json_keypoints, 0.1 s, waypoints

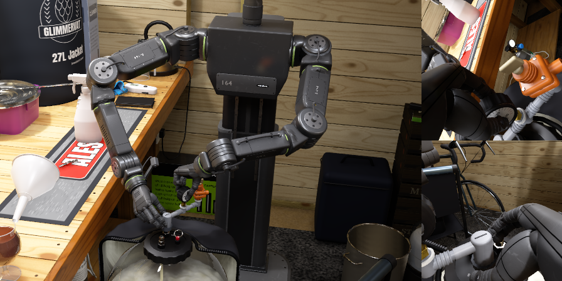R 535 -179 851, 3 69 -72, 99 9 12, 46, tips 13 10 104, 20 68 105, 6 69 105, -8 34 56, -18 32 50. L 490 -131 914, 16 -25 -96, 65 76 -9, 13, tips 15 -25 104, 18 -51 104, 8 -51 104, -9 -36 47, -18 -35 43. Camera 1878 141 1762, -89 -13 -43, -16 99 3
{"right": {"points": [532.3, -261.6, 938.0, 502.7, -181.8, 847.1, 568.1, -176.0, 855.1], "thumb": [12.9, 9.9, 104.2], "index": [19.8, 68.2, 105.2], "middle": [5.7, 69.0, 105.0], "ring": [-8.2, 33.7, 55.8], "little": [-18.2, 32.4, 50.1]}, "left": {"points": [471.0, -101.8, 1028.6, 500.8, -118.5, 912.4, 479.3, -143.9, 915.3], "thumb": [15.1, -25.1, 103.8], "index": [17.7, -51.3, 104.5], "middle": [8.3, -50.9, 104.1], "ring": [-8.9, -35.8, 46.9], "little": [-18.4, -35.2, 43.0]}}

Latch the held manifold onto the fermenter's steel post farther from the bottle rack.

{"right": {"points": [532.3, -257.9, 934.5, 503.2, -178.4, 843.2, 568.8, -172.6, 851.5], "thumb": [13.0, 9.7, 104.2], "index": [19.8, 68.0, 105.2], "middle": [5.7, 69.1, 105.0], "ring": [-8.4, 33.7, 54.3], "little": [-18.0, 33.2, 49.7]}, "left": {"points": [470.3, -102.0, 1029.0, 496.3, -123.7, 913.5, 483.5, -139.0, 915.2], "thumb": [17.9, -62.2, 83.8], "index": [16.2, -32.4, 95.4], "middle": [3.7, -34.2, 95.5], "ring": [-8.6, -35.5, 47.0], "little": [-17.8, -34.2, 44.1]}}
